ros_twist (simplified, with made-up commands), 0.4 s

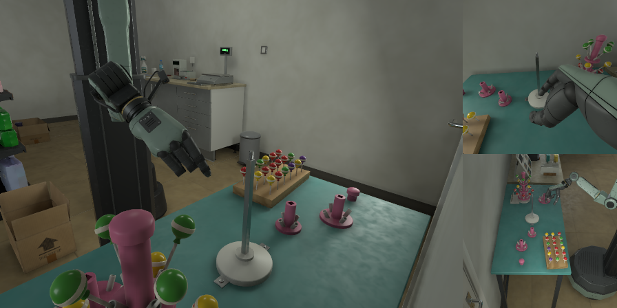R 554 38 186, 9 59 -80, 99 -12 2, 29, tips 19 23 149, 20 89 150, 8 53 89, -13 48 79. Base. Camera 1042 -219 418, -77 54 -35, 57 82 3

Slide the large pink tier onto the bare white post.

twist: {linear: {x: 0.070, y: -0.257, z: -0.075}, angular: {x: 0.17, y: -0.02, z: -0.10}}
gripper: {position: 0.029}
thumb: {thumb_x: 0.000, thumb_y: 0.000, thumb_z: 0.000}
index: {index_x: 0.000, index_y: 0.000, index_z: 0.000}
middle: {middle_x: 0.000, middle_y: 0.000, middle_z: 0.000}
ring: {ring_x: 0.000, ring_y: 0.000, ring_z: 0.000}
cmd_vel: {linear: {x: 0.000, y: 0.000}, angular: {z: 0.000}}
